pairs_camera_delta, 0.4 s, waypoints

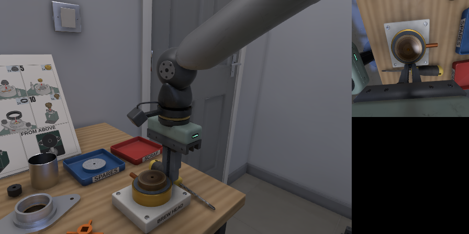R -11 122 501, -6 95 31, -72 -25 64, 8. Camera 323, 5 -95 -31

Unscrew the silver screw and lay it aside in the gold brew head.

position x=+0 y=+0 z=+0 rotation rx=+0.3 ry=-0.6 rz=-0.4 grip=+15
